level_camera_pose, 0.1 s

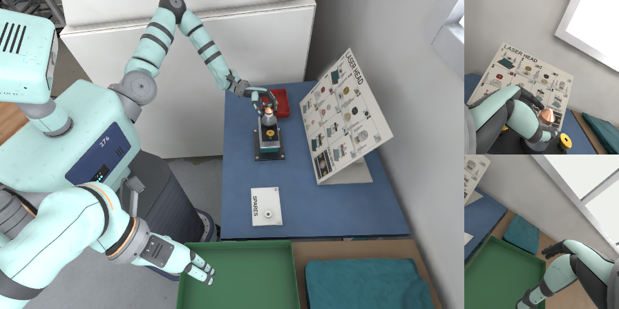R -134 450 83, 0 100 0, 91 0 -41, 81, tips 13 -10 103, 18 89 104, 3 90 105. L 59 604 603, 28 31 -91, -95 0 -30, 24, tips 13 -14 104, 13 -65 105, 5 -37 63. Base. Camera 801, -9 82 57, 99 11 0
R466612271500600500591500459081t500500500i500500500m500500500 L515651401528531409405500470024t500500500i500500500m500500500 B500500500

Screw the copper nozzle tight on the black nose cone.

Lt500499500i500501500
